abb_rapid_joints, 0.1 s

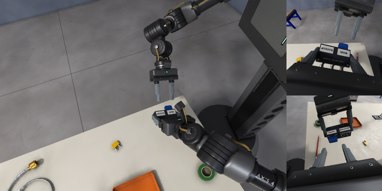R joints 53 13 -50 92 -66 -15 -143, 532 77 144, 9 79 -60, 95 10 28, 50. L joints 53 48 -55 105 -53 1 -139, 551 159 139, 26 -75 -61, -95 -10 -28, 90. Torso joints 798. Camera 657 482 787, -5 -56 -83, -98 17 -6
T_ROB_R: MoveAbsJ [53.1,13.5,-50.1,92.2,-66.3,-14.8,-143.1], vmax, fine, tool0;
T_ROB_R: g_MoveTo 49.6;
T_ROB_L: MoveAbsJ [53.0,47.6,-55.5,104.7,-53.1,0.9,-139.3], vmax, fine, tool0;
T_ROB_L: g_MoveTo 89.8;
Set_torso [797.5];

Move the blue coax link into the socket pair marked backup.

T_ROB_R: MoveAbsJ [53.1,12.9,-50.4,91.9,-65.9,-15.2,-143.2], vmax, fine, tool0;
T_ROB_L: MoveAbsJ [53.0,47.7,-55.4,104.8,-53.1,0.9,-139.2], vmax, fine, tool0;
T_ROB_L: g_MoveTo 79.9;
